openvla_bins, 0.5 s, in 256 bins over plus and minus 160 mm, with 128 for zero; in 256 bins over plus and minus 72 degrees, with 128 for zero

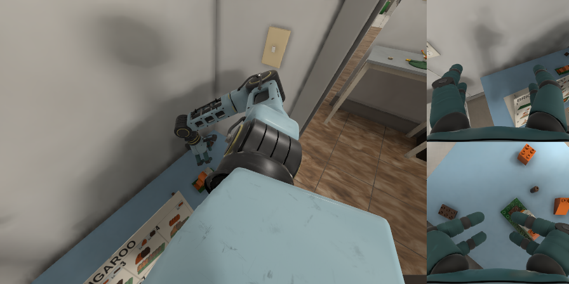R -25 69 749, 39 58 72, 5 77 -64, 36, tips 19 -26 111, 19 26 111, -19 26 110, -19 -26 111. L -435 291 114, -38 -18 91, 88 -37 29, 112, tips 19 66 131, 19 -66 131, -19 -66 131, -19 66 131. Base. Head -67 50. Camera 713, 0 -64 -76

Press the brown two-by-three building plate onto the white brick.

130 105 162 133 160 184 83 128 128 128 128 128 128 128 128 128 128 128 128 128 128 128 128 128 128 255 128 128 128 128 128 128 128 128 128 128 128 128 128 128 128 128 128
